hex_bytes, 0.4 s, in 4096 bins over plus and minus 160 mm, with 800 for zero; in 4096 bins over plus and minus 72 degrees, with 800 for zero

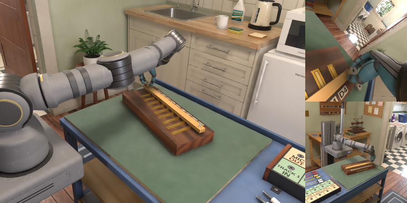R -1 447 946, 0 100 0, -78 0 63, 24, tips 13 19 104, 20 56 106, 6 55 105. Base. Camera 540, 2 49 87, 100 -5 0

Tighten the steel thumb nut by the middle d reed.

7FC8008047FA801A65F1080C8D07D37FA7787E17FC7D57E0800800800
